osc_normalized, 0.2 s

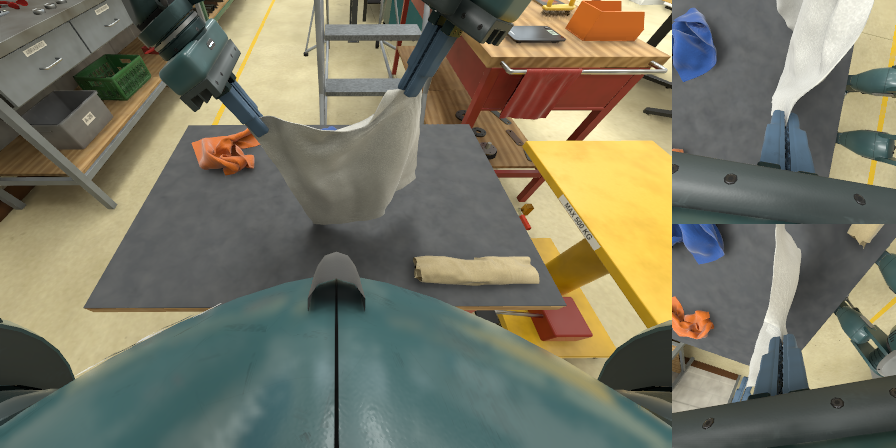R 438 -97 1141, 0 33 -94, -79 -58 -20, 2. L 443 116 1079, 1 -48 -88, -100 -1 -1, 2. Base. Head 0 54. Camera 102 0 1299, 58 0 -81, 0 -100 0

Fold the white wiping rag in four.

[-0.030, -0.010, -0.025, 0.027, 0.057, -0.158, 1.00, -0.030, 0.016, 0.064, 0.107, 0.000, 0.003, 0.99, 0.000, 0.000, 0.000, 0.000, 0.000]
